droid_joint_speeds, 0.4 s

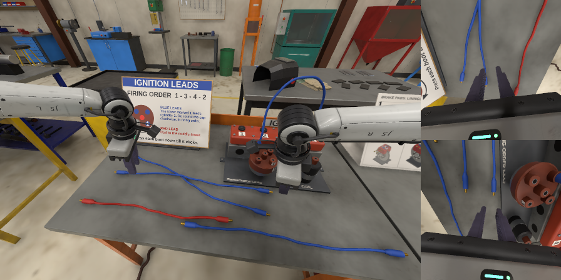R joints 106 41 -110 118 -94 89 6, 418 -226 94, 11 -26 -96, 92 -34 20, 26. L joints 114 41 -124 101 -86 77 -31, 491 276 91, 8 21 -98, -99 -7 -10, 26. Torso joints 327. Base. Camera 155 1 505, 76 1 -65, 1 -100 0

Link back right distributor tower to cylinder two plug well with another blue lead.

[-0.27, -0.85, -0.17, -0.79, 0.07, 0.27, -0.21, 0.80, -0.38, -0.17, -0.02, -0.50, -0.43, 0.30, -0.46, 0.79, 0.002, 0.000, 0.000, 0.000]
